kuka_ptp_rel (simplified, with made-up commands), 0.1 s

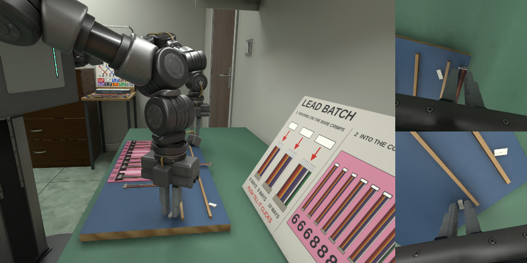R joints 101 16 -128 73 -59 20 -111, 623 -221 38, 0 0 -100, 99 -17 0, 13. L joints 100 31 -114 86 -71 10 75, 578 281 62, 0 0 -100, 94 33 0, 13. Torso joints 643. Camera 750 -638 339, -16 95 -28, 98 18 2

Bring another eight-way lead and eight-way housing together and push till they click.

R: PTP_REL {A1 -0.88, A2 0.22, A3 1.32, A4 -0.68, A5 -1.09, A6 -0.75, A7 -0.91}
L: PTP_REL {A1 -0.15, A2 -0.07, A3 -0.06, A4 -0.21, A5 0.11, A6 -0.02, A7 -0.12}
L: GRIP(0.0)
SET_torso({t1 1.1})
